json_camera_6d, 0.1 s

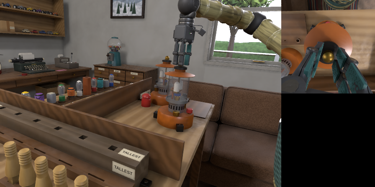R 181 -145 822, -7 96 27, -71 14 -69, 31. Camera 358, 5 -96 -27
{"arm": {"position": [0.181, -0.145, 0.822], "rotation": [0.697, 0.240, -0.675, -0.713, 0.142, -0.686], "gripper": 0.031}}

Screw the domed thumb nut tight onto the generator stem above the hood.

{"arm": {"position": [0.181, -0.146, 0.823], "rotation": [0.945, 0.147, -0.291, -0.318, 0.228, -0.920], "gripper": 0.031}}
